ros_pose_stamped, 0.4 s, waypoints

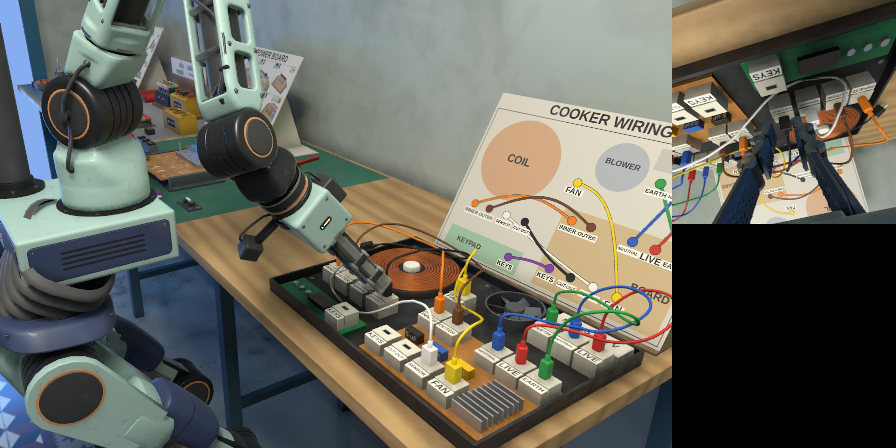R 276 -356 877, 66 -3 -75, 3 100 0, 25. Base. Camera -195 -942 1257, 53 76 -38, 82 -58 0
pose: {position: {x: 0.2761, y: -0.3556, z: 0.8765}, orientation: {x: 0.016, y: 0.936, z: -0.008, w: 0.352}}
gripper: {position: 0.0249}
base: {forward: 0.0000, left: 0.0000, turn_left: 0.000}

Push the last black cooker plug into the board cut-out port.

pose: {position: {x: 0.2188, y: -0.3417, z: 0.9886}, orientation: {x: -0.019, y: 0.943, z: 0.022, w: 0.332}}
base: {forward: -0.0001, left: 0.0002, turn_left: 0.000}
